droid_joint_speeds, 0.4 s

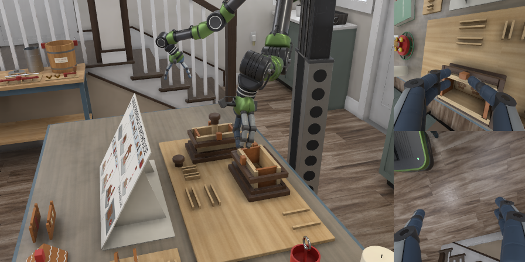R joints 18 38 40 -13 -115 -19, 569 -398 -15, 0 0 -100, 100 0 0, 126, tips 0 -75 146, 12 74 147, -12 74 147. L joints 68 33 77 19 -111 38, 338 805 153, 11 51 -85, 27 -84 -47, 31, tips 0 25 145, 12 -24 147, -12 -23 147. Torso joints 813. Base. Camera 480 1823 699, -1 -90 -44, -100 2 -4

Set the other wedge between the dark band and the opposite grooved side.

[0.00, 0.00, 0.00, 0.00, 0.00, 0.00, 0.00, 0.000, 0.000, 0.000, 0.000, 0.000, 0.000, 0.000, 0.000, 0.000, 0.01, -0.26, 0.35, 0.32, 0.14, 1.49, 0.76, 0.000, 0.000, 0.000, 0.000, 0.000, 0.000, 0.000, 0.000, 0.000, 0.000, 0.000, 0.000, 0.000]
